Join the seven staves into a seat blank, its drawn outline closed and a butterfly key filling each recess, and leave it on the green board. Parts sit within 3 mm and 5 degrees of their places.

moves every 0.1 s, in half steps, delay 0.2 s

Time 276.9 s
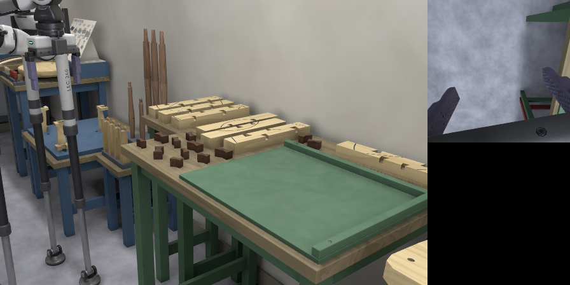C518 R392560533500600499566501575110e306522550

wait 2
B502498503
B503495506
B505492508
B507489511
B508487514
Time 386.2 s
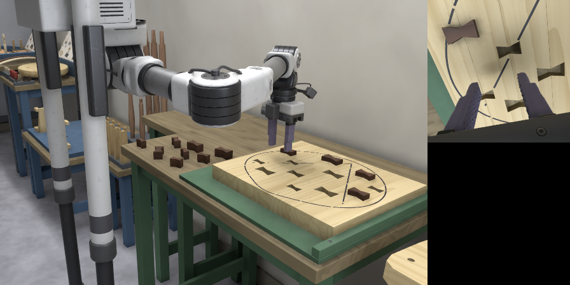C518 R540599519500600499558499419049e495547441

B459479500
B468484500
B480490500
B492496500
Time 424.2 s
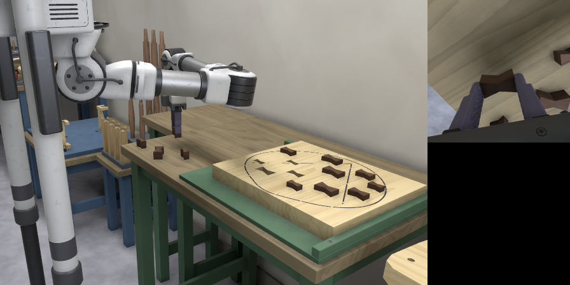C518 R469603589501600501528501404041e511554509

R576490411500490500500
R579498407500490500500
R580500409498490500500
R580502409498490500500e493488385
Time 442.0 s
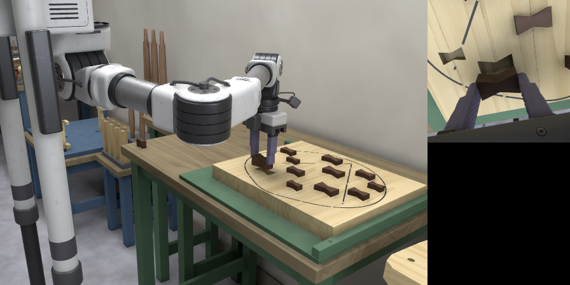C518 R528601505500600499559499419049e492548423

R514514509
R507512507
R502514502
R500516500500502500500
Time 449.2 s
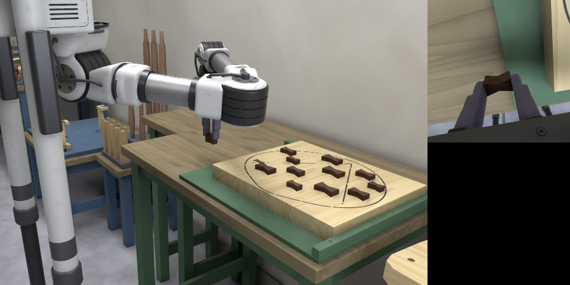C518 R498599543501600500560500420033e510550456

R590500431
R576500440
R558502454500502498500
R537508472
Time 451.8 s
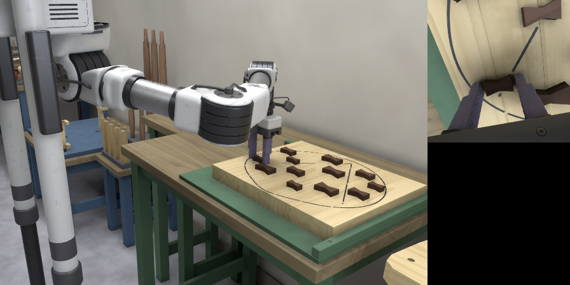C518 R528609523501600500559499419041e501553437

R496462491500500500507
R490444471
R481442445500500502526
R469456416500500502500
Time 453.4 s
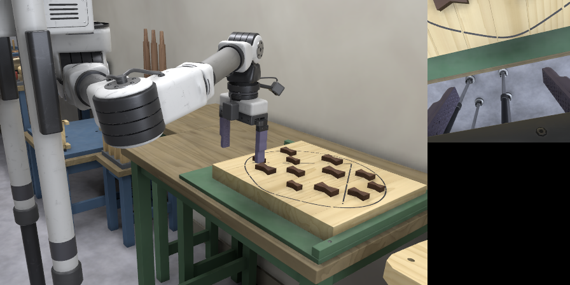C518 R513587479500600500559500419110e465542403

hold
hold
hold
hold
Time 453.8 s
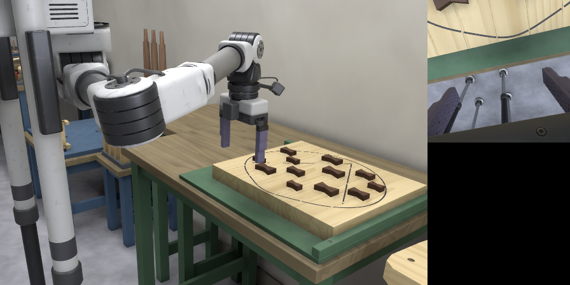C518 R513587479500600500559500419110e465542403

hold
hold
hold
hold
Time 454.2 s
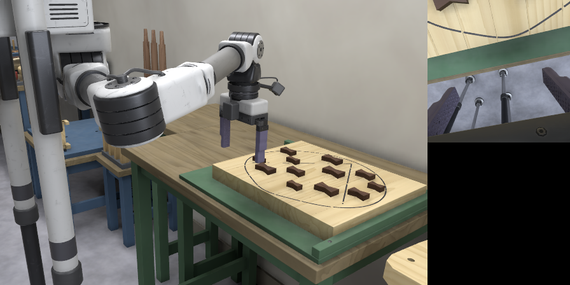C518 R513587479500600500559500419110e465542403

done
